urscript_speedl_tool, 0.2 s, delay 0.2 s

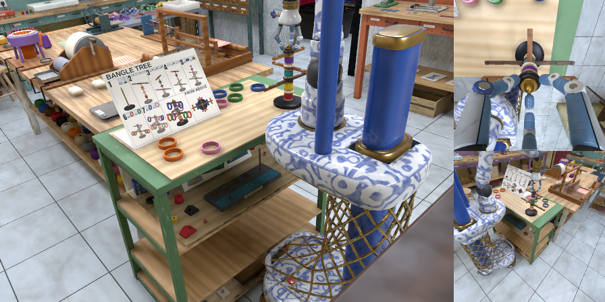R 224 443 1552, -1 100 0, 98 1 18, 38, tips 0 -27 147, 24 13 146, -23 14 147. Base. Camera 1560, -4 51 86, 100 7 0

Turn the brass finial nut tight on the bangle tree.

speedl(in_tool([0.000, 0.000, 0.000, 0.00, 0.00, 0.00]), a=5)
rq_move(204)
set_thumb([0.000, 0.029, 0.000])
set_index([-0.020, -0.011, 0.000])
set_middle([0.026, -0.015, 0.001])
set_base([0.000, 0.000, 0.00])
